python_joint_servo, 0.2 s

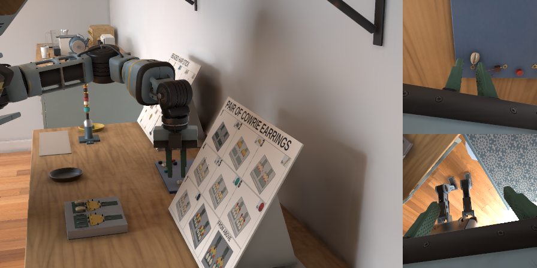R joints 149 52 -76 135 -50 102 -90, 290 -198 252, 0 0 -100, 0 -100 0, 110. L joints 132 51 -110 91 -82 80 -38, 553 330 42, 0 -1 -100, 97 24 0, 23. Torso joints 377. Base. Camera 982 -1059 530, -24 94 -26, 97 25 -2
right.servo_j([2.607, 0.902, -1.329, 2.348, -0.865, 1.774, -1.578])
right.gripper.move(0.110)
left.servo_j([2.305, 0.895, -1.919, 1.594, -1.427, 1.395, -0.663])
left.gripper.move(0.023)
torso.move(0.377)
base.move(0.000, 0.000, 0.000)

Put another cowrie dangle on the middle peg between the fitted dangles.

left.servo_j([2.293, 0.892, -1.923, 1.561, -1.435, 1.389, -0.644])
